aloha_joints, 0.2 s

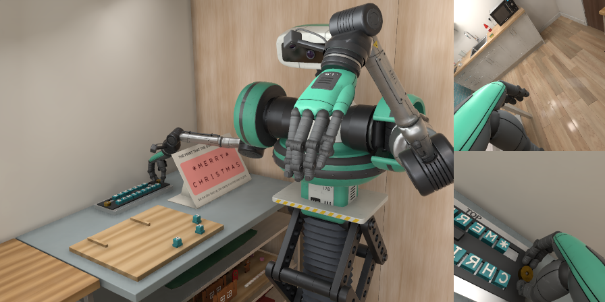R joints -49 25 82 77 42 -56 19, -108 -799 40, -1 0 -100, -4 -100 0, 26, tips 16 26 124, 23 66 124, 6 67 125, -10 40 58, -22 41 53. L joints 91 29 -31 77 46 -113 21, 562 248 494, 0 0 -100, -100 0 0, 96, tips 15 12 123, 21 -106 124, 4 -106 125, -13 -107 122, -28 -104 102. Torso joints 343. Base. Camera 1192 578 728, -75 -59 -29, -61 79 -3
[1.584, 0.514, -0.533, 1.345, 0.802, -1.967, 0.359, 1.00, 0.015, 0.012, 0.123, 0.021, -0.106, 0.124, 0.004, -0.106, 0.125, -0.013, -0.107, 0.122, -0.028, -0.104, 0.102, -0.853, 0.436, 1.438, 1.341, 0.735, -0.985, 0.334, 0.27, 0.016, 0.026, 0.124, 0.023, 0.066, 0.124, 0.006, 0.067, 0.125, -0.010, 0.040, 0.058, -0.022, 0.041, 0.053, 0.343, 0.000, 0.000, 0.000]

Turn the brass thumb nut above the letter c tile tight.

[1.584, 0.514, -0.533, 1.345, 0.801, -1.966, 0.359, 1.00, 0.015, 0.012, 0.123, 0.021, -0.106, 0.124, 0.004, -0.106, 0.125, -0.013, -0.107, 0.122, -0.028, -0.104, 0.102, -0.897, 0.466, 1.477, 1.197, 1.151, -0.931, -0.290, 0.27, 0.015, 0.025, 0.124, 0.023, 0.065, 0.124, 0.006, 0.067, 0.125, -0.010, 0.040, 0.059, -0.022, 0.040, 0.054, 0.343, 0.000, 0.000, 0.000]
